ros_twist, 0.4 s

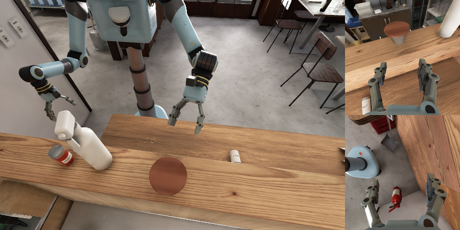R 510 -248 1021, 17 23 -96, 94 -34 8, 104. L 667 397 1240, 81 -21 -54, -32 -94 -11, 76. Camera 952 405 1680, -60 -9 -79, -14 99 -1

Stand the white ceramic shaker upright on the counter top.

right_twist: {linear: {x: 0.000, y: 0.000, z: 0.000}, angular: {x: 0.00, y: 0.00, z: 0.00}}
right_gripper: {position: 0.104}
left_twist: {linear: {x: -0.026, y: 0.218, z: -0.001}, angular: {x: 0.09, y: 0.59, z: 0.41}}
left_gripper: {position: 0.076}
